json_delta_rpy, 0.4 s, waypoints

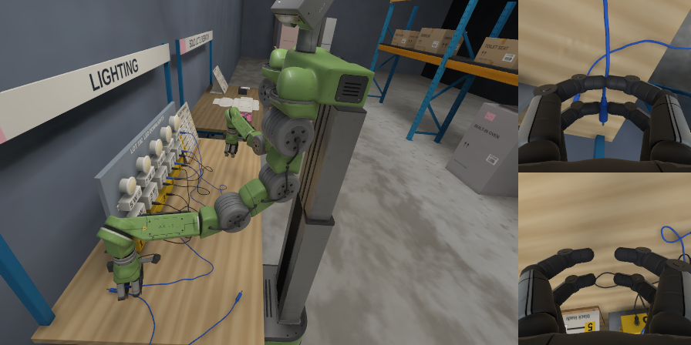R 271 -484 919, 0 0 -100, 18 98 0, 22, tips 18 -19 131, 18 19 131, -18 19 131, -18 -20 131. L 505 360 880, 1 1 -100, -26 96 0, 0, tips 19 7 130, 18 -6 130, -18 -12 129, -18 10 129. Base. Camera 188 811 1636, -6 -84 -54, -100 1 10

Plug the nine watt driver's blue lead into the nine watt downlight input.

{"right": {"position": {"x": 0.4, "y": -0.3, "z": -0.8}, "rotation": {"roll": 0.0, "pitch": 0.0, "yaw": 0.1}, "thumb": {"thumb_x": 0.0, "thumb_y": -0.3, "thumb_z": -0.2}, "index": {"index_x": 0.0, "index_y": 0.2, "index_z": 0.0}, "middle": {"middle_x": 0.0, "middle_y": 0.6, "middle_z": -0.1}, "ring": {"ring_x": 0.0, "ring_y": 0.1, "ring_z": 0.2}}, "left": {"position": {"x": -45.9, "y": -131.7, "z": 77.3}, "rotation": {"roll": -0.3, "pitch": 0.6, "yaw": -9.0}, "thumb": {"thumb_x": -0.2, "thumb_y": -13.9, "thumb_z": -10.0}, "index": {"index_x": 0.0, "index_y": 21.7, "index_z": -16.1}, "middle": {"middle_x": 0.0, "middle_y": 20.0, "middle_z": -13.1}, "ring": {"ring_x": 0.0, "ring_y": -19.9, "ring_z": -13.0}}, "base": {"forward": 0.1, "left": 0.0, "turn_left": 0.0}}
